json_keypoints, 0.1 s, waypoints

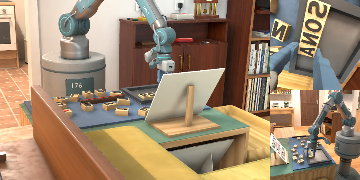R 516 307 39, 0 0 -100, -99 -12 0, 49. Base. Camera 2029 -358 515, -91 32 -28, 33 94 2
{"arm": {"points": [516.6, 306.4, 158.9, 550.4, 311.1, 38.8, 482.1, 302.8, 39.0]}, "base": [0.0, 0.0, 0.000]}

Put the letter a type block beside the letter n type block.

{"arm": {"points": [515.1, 307.7, 157.9, 552.9, 312.1, 38.0, 477.7, 302.4, 37.9]}, "base": [0.0, 0.4, 0.000]}
